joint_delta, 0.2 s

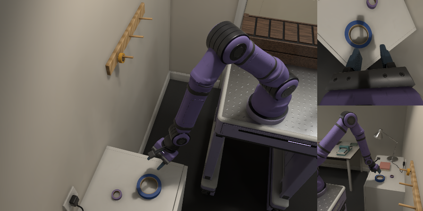R joints 49 40 4 123 19 -17 -43, 639 -510 942, 34 -44 -83, -45 -85 27, 48. Camera 1195 -327 2064, -60 -18 -78, -27 96 -1

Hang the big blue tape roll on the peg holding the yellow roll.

R482550524454574521575500
